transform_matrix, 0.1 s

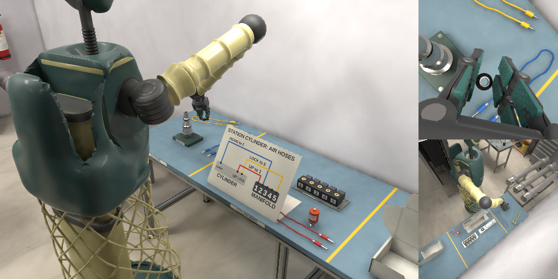R 733 -42 184, 54 14 -83, 26 -97 1, 25. Base. Camera -861 -971 1099, 75 43 -50, 48 -88 -3
matrix: 0.801 0.262 0.538 0.733 0.224 -0.965 0.136 -0.042 0.555 0.011 -0.832 0.184; gripper: 0.025
base: 0.000 0.000 0.000

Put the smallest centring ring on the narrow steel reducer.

matrix: 0.793 0.320 0.518 0.723 0.273 -0.947 0.168 0.005 0.544 0.008 -0.839 0.207; gripper: 0.020
